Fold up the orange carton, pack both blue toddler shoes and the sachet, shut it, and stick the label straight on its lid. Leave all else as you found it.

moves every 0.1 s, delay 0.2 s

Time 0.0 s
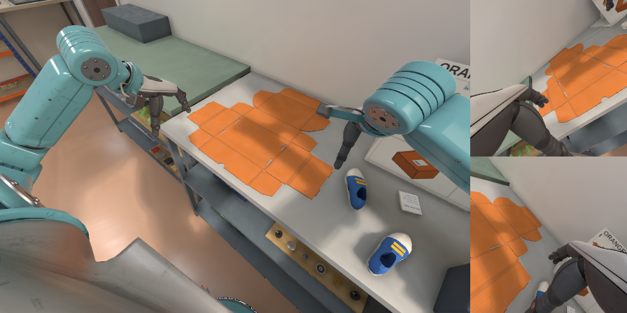C550 R570587331500600500553500585096t515488623i521606624m504606625e602559256 L463585354500600500447500415096t515512623i521394624m504394625e398576302 E532550

hold
R500496500e496504500 L500497500
R500488499e489507499 L500489499e497487499
R499480499e483504497 L499480499e496477498
R499475499e480499497 L499475499e495471498
R500476500e479496497 L500475500e496470499
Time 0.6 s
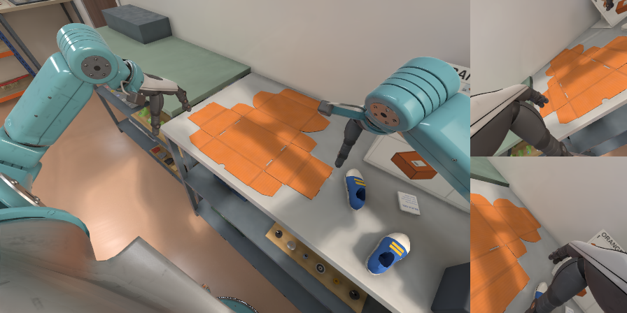C550 R570586331500600500553500585096t515488623i521606624m504606625e601563256 L464585355500600500447500415096t515512623i521394624m504394625e398576303 E532550

R501480501e480496496 L501479501e496472498
R501487501e480498496 L500485501e496476497
Re483506498 L500494501e497487497
hold
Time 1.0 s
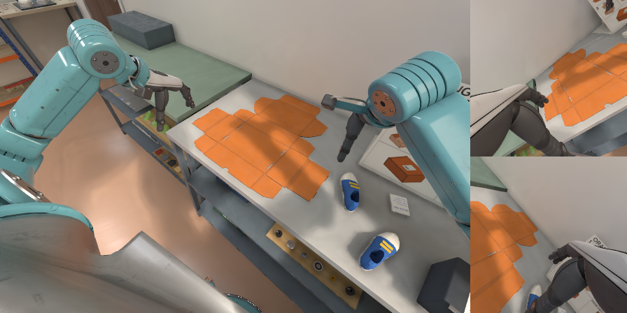C550 R573586335500600500553500585096t515488623i521606624m504606625e594571259 L466585359500600500447500415096t515512623i521394624m504394625e399574306 E532550

hold
hold
L500499499
hold
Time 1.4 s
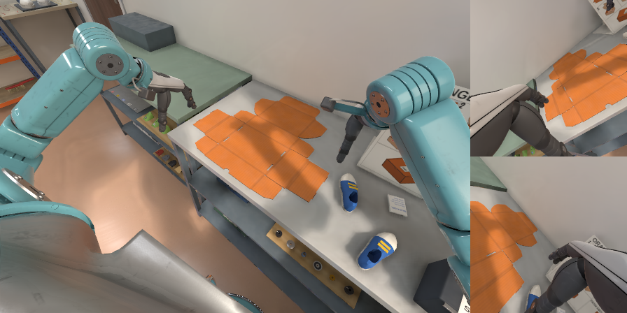C550 R573587336500600500553500585096t515488623i521606624m504606625e590575259 L466586359500600500447500415096t515512623i521394624m504394625e398572306 E532550

B500502499
B500510497
B499521494
B498532492
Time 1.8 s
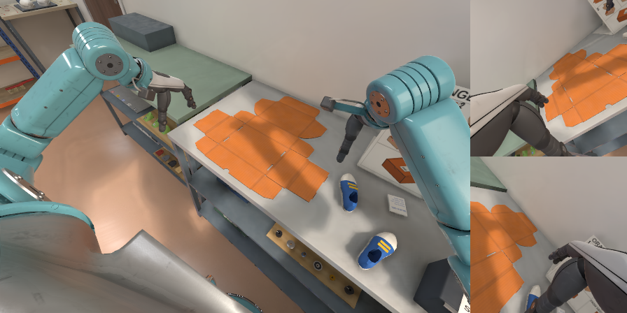C550 R573587336500600500553500585096t515488623i521606624m504606625e590575259 L466586359500600500447500415096t515512623i521394624m504394625e398572306 E532550

B498541489
B498549486
B498556484
B498562483
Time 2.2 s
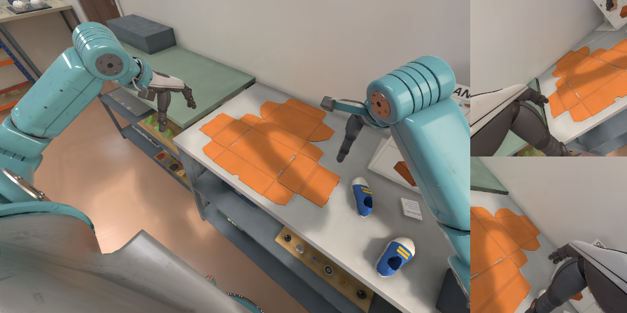C550 R573587336500600500553500585096t515488623i521606624m504606625e592575258 L466586359500600500447500415096t515512623i521394624m504394625e400572304 E532550

B498565482
B498566481
B499566481
B499564482
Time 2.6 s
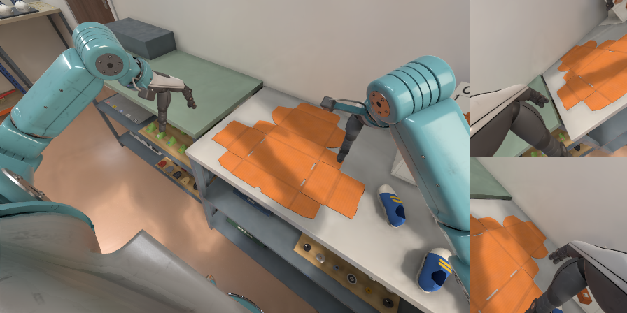C550 R573587336500600500553500585096t515488623i521606624m504606625e594575258 L466586359500600500447500415096t515512623i521394624m504394625e401572303 E532550

B498559483
B498554485
R501500499 B498547487
B498538489
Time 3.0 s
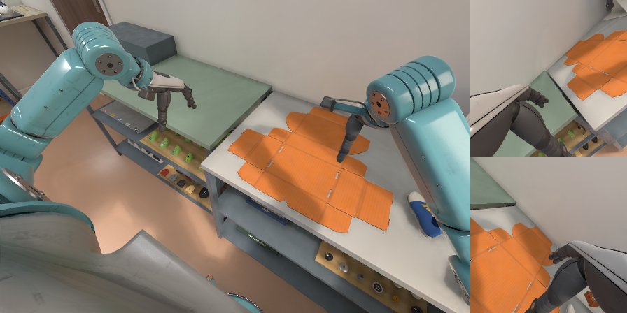C550 R573587336500600500553500585096t515488623i521606624m504606625e593575258 L466586359500600500447500415096t515512623i521394624m504394625e401572304 E532550

B499528492
B500518495
B500508498
hold
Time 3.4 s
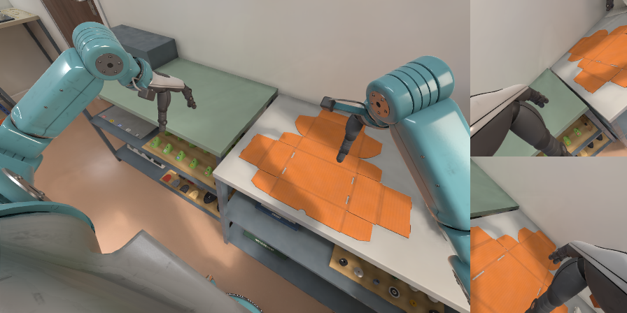C550 R573587336500600500553500585096t515488623i521606624m504606625e592575258 L466586359500600500447500415096t515512623i521394624m504394625e400572305 E532550

hold
hold
hold
hold
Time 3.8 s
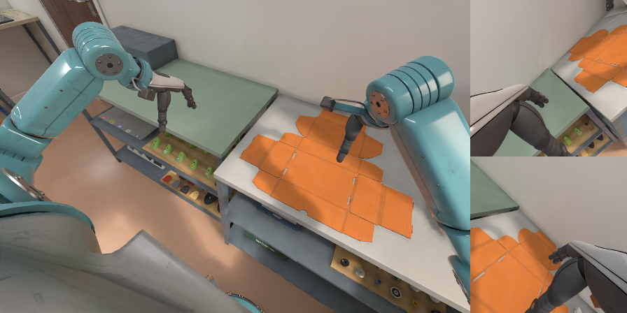C550 R573587336500600500553500585096t515488623i521606624m504606625e590575259 L466586359500600500447500415096t515512623i521394624m504394625e398572306 E532550

hold
E499500
E484501
E456502
E422503
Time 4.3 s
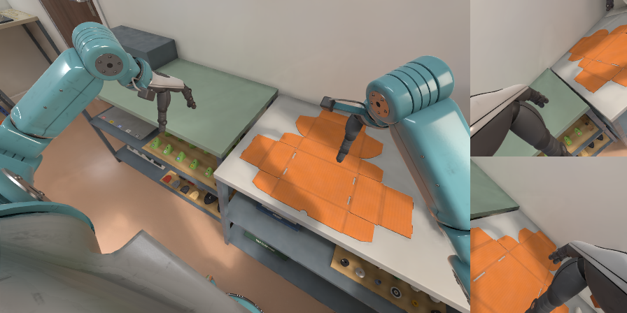C550 R572587336500600500553500585096t515488623i521606624m504606625e590575259 L466586359500600500448500415096t515512623i521394624m504394625e398572305 E532550

E394505
E381505
E386505
E409504
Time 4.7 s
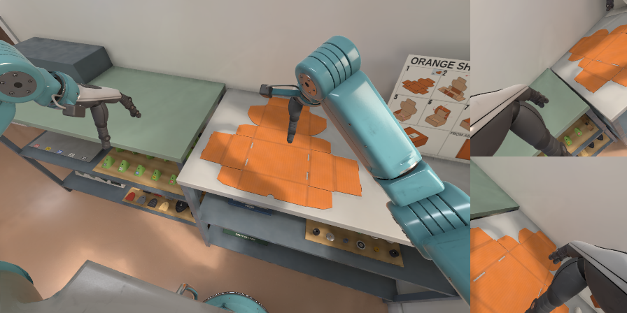C551 R535587353500600500522500598096t515488623i521606624m504606625e577574286 L427585339500600500479500402096t515512623i521394624m504394625e381572266 E513551

E444503
hold
hold
hold
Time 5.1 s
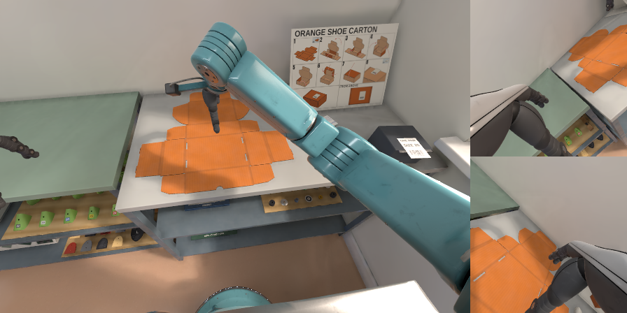C552 R490587356500600500485500599096t515488623i521606624m504606625e553574309 L394585304500600500515500401096t515512623i521394624m504394625e377572219 E491552

hold
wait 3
Lt517491502i501493497m500497500
Lt548461497i502480490m500484497
Lt559431479i504471482m500471491
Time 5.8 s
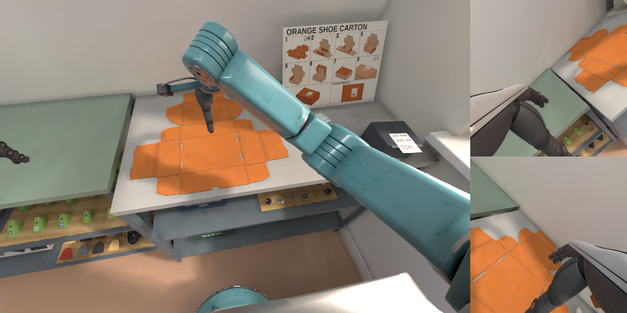C552 R487587355500600500483500598096t515488623i521606624m504606625e552574310 L392585301500600500517500402096t516512623i521394624m504394625e378572217 E490552

Lt538411459i505469476m500462482
Lt500419455m500470481
Lt482448468
Lm500493492
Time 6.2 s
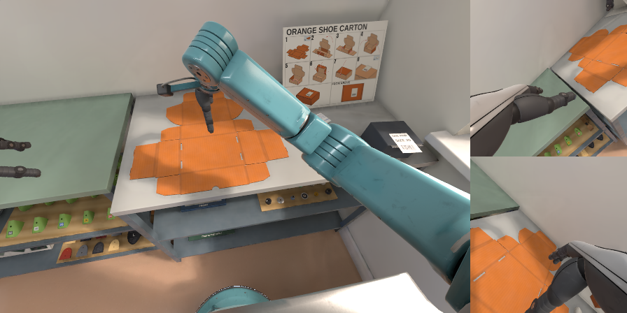C552 R487587355500600500483500598096t515488623i521606624m504606625e552574310 L392585301500600500517500402059t580435597i526364605m504358613e378572217 E490552

Lt488493498i500496495
Lt493497500
Rt518509502i501507497m500503500
Rt548539497i502520490m500516497
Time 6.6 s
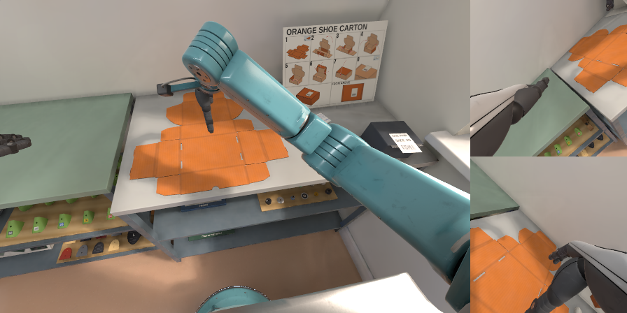C552 R487587355500600500483500598096t515488623i521606624m504606625e552574310 L392585301500600500517500402030t559398576i526360601m504347602e378572217 E490552

Rt559569479i504529482m500529491 Lt499499499
Rt538589459i505531476m500538481
Rt500581455m500530481
Rt482552469m500515488
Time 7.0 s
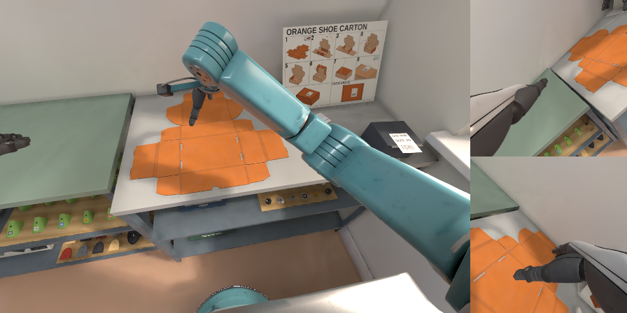C552 R487587355500600500483500598087t561520621i523623616m504622623e552574310 L392585301500600500517500402029t556397575i526359601m504347602e378572217 E490552

Rt480524487m500507493
Rt487508498i500504495
Rt493504499 L501501502500501500500
L506508511499506500500
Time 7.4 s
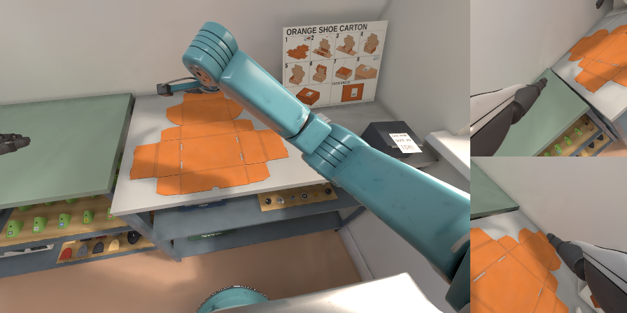C552 R487587355500600500483500598030t561601575i526640601m504652604e552574310 L392585301500600500517500402028t556396575i526359601m504347602e378572217 E490552

L512515521497513501500
L515520527496517501500
L516521530496518501500
Rt501500500 L517522531497518500500
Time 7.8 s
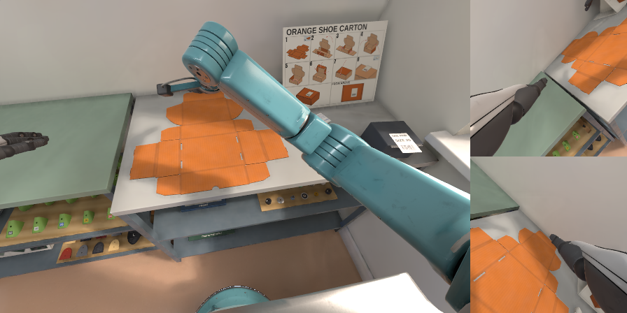C552 R487587355500600500483500598028t556604575i526641601m504653602e552574310 L396589307499600497505497400028t556396575i526359601m504347602e377570220 E490552

L518522531497518500500
Rt499500500 L518522530496518501500
Rt497501500 L518521530496518501500
L518521530497518501500
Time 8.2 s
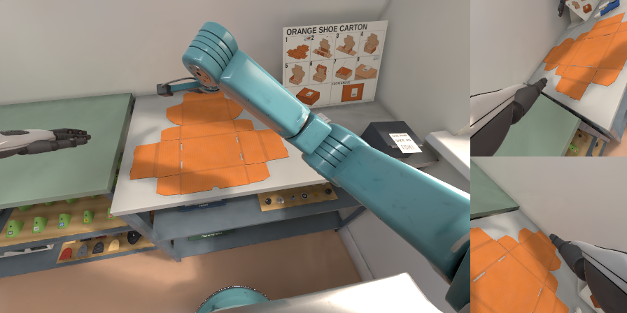C552 R487587355500600500483500598029t557603575i526641601m504653602e552574310 L403599320497600491479491403028t556396575i526359601m504347602e379573234 E490552

Rt496502500 L517522531497518501500
Rt501500500 L514522533496518501500
L510521535496518502500
L502521540496517503500
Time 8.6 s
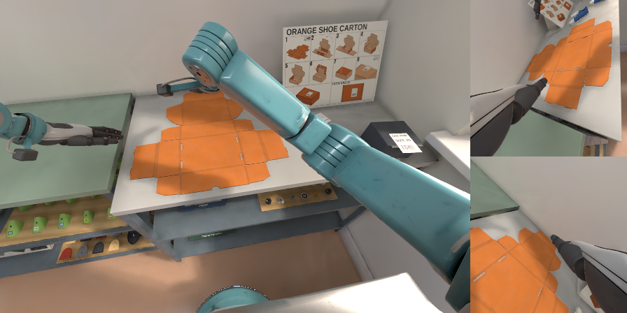C552 R487587355500600500483500598027t554605575i526641601m504653602e552574310 L410608332493599487455485412028t556396575i526359601m504347602e387578250 E490552

Rt502499500 L494520543496516504500
L490516539496513504500
Rt500500499 L490511530497509503500
Rt499500500 L493506516499505502500
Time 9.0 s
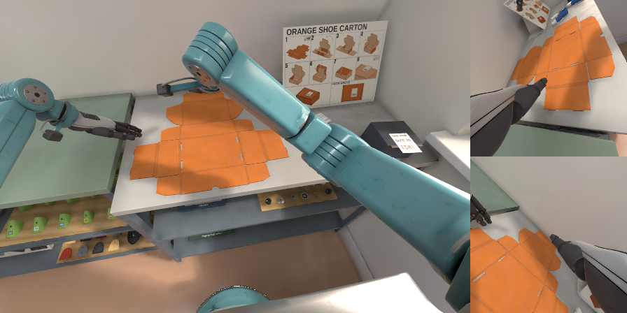C552 R487587355500600500483500598028t556604575i526641601m504653602e552574310 L409616349485597482436477427028t556396575i526359601m504347602e398575269 E490552

hold
hold
L499500500
hold
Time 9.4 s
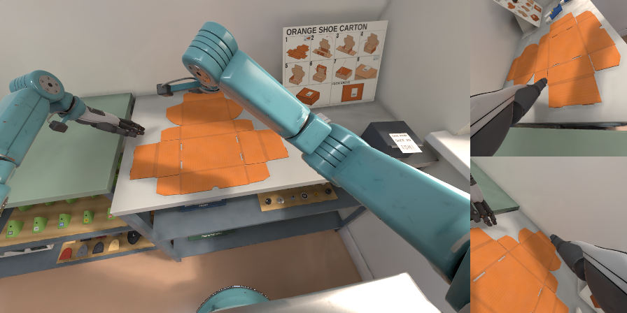C552 R487587355500600500483500598028t555604574i526641601m504653602e552574310 L407618355482597481431474432028t556396575i526359601m504347602e406568280 E490552

R501500501
R504502503499499499500
R509506507498496496500
R516510512496494494500e506500501
R523513517494491492500e508501501
